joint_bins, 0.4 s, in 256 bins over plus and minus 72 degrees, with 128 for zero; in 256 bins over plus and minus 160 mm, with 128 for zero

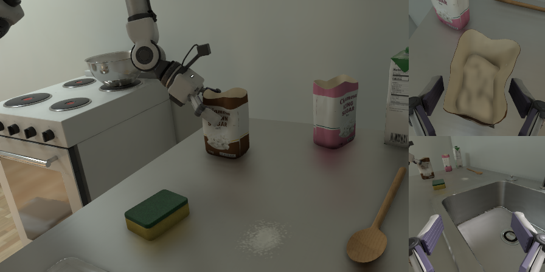R joints 103 39 79 79 -81 24, 614 -358 1007, 52 85 -7, 85 -53 -4, 96. L joints 126 29 114 3 42 158, 628 422 1004, 76 18 -63, 23 -97 0, 94. Torso joints 757. Camera 1024 -261 1272, -52 77 -37, 85 52 -11

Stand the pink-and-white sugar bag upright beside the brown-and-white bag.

128 128 128 128 128 128 255 128 128 128 128 128 128 255 128
